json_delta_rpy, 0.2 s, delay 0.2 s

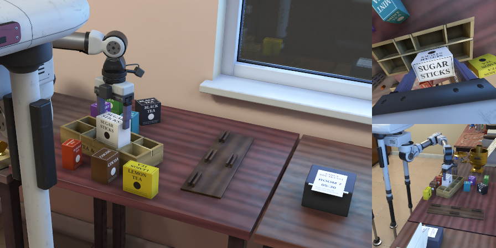R 601 29 128, -3 1 -100, -12 -99 0, 87. Base. Camera -507 -817 750, 80 44 -41, 50 -86 5

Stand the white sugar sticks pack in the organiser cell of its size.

{"arm": {"position": {"x": -0.2, "y": 0.4, "z": -16.1}, "grip": 0.76}}
